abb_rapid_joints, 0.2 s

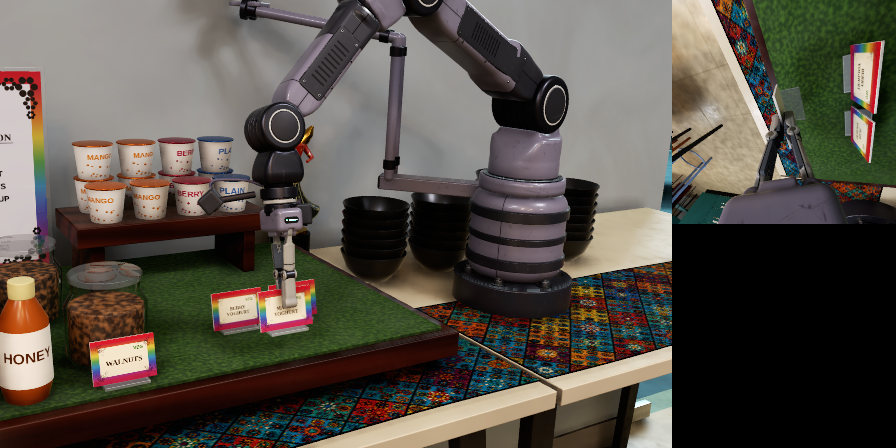R joints 34 58 78 20 43 -3, 484 -267 887, 18 16 -97, -69 -68 -24, 1. Camera 1342 -11 1203, -94 -22 -25, -23 97 4
MoveAbsJ [33.7,57.7,77.8,20.0,42.6,-2.9], vmax, fine, tool0;
g_MoveTo 1.3;

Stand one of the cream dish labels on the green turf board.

MoveAbsJ [34.9,59.5,73.8,19.3,44.9,-3.0], vmax, fine, tool0;
g_MoveTo 0.2;
